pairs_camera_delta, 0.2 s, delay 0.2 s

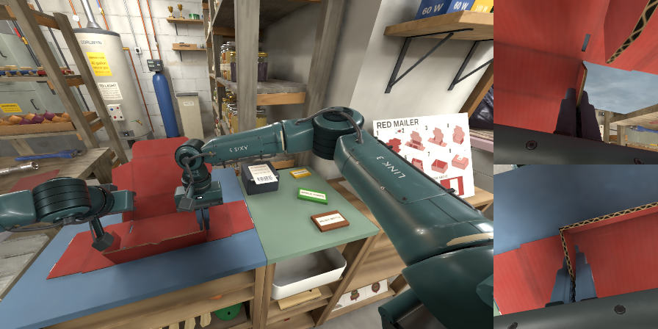R -117 168 457, 3 92 40, -97 12 -22, 3. L -347 122 474, -18 30 94, -97 13 -22, 3. Base. Camera 407, 0 -86 -51

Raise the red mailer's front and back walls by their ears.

R: position x=+0 y=+19 z=+5 rotation rx=+0.9 ry=+0.4 rz=+0.3 grip=+1 | L: position x=+12 y=+24 z=-20 rotation rx=+2.8 ry=+0.7 rz=+0.7 grip=+1 | base forward=+0 left=+0 turn_left=+0.0
